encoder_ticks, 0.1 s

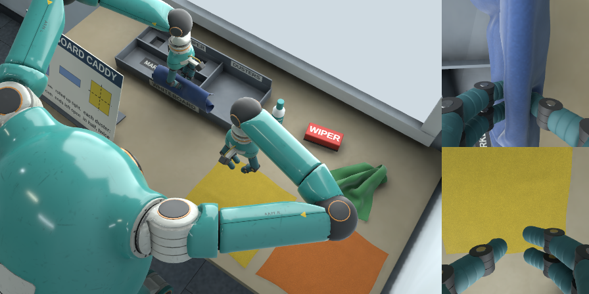R joints 89 74 -55 131 94 -94 -12, 380 -192 149, -1 0 -100, 0 100 0, 14, tips 0 -16 146, 12 15 147, -12 15 147. L joints 126 55 -103 97 -72 70 -121, 515 118 134, -1 0 -100, -100 5 1, 8, tips 0 16 144, 12 -8 146, -12 -9 146. Torso joints 409. Base. Camera -176 -513 1264, 44 30 -85, 60 -80 3
3064,2886,1419,3543,3119,977,1916,14,0,-16,146,12,15,147,-12,15,147,3481,2676,871,3155,1227,2843,676,8,0,16,144,12,-8,146,-12,-9,146,409,0,0,2048

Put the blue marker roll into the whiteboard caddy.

3063,2887,1419,3544,3119,977,1916,14,0,-16,146,12,15,147,-12,15,147,3482,2676,871,3156,1227,2843,677,0,0,7,141,12,1,142,-12,0,143,409,6,3,2048
